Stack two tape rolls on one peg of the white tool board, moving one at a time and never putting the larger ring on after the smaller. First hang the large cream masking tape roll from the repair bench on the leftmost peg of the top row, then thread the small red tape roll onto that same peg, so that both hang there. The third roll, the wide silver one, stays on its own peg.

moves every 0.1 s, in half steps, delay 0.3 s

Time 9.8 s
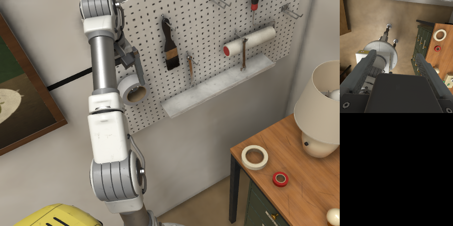C551 R454659396500600500588500547080e459638322

hold
R505508503
R515520506
R531538509
R545556514
R557572520
R565582522500500500462
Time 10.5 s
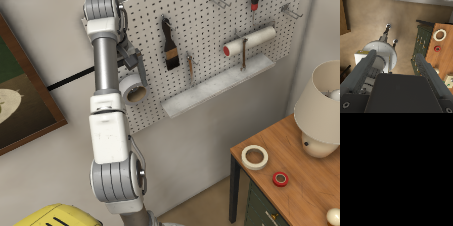C551 R456662397500600500588500547080e460638322

R569586524
R569586524
R569586524
R569588524
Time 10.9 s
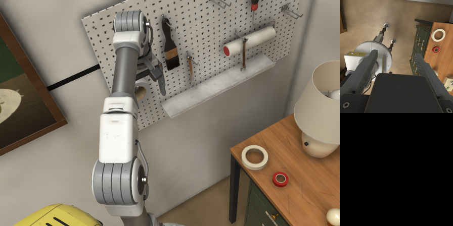C551 R469677401500600500588500547067e461638320

R570588525
R570588525
R570588522
R569588524
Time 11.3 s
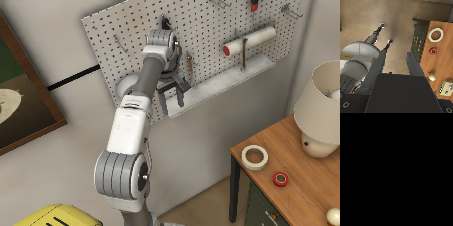C551 R483696406500600500588501547042e461638323

R569586524
R569588524
R567586523
R565586522
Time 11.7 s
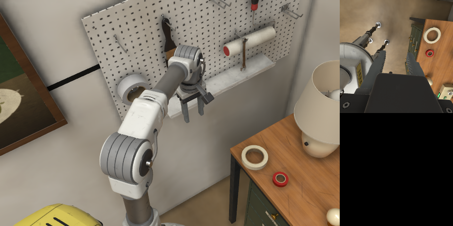C551 R498715411500600500588501547042e463639333

R563588521
R563588521
R561590520
R559590521
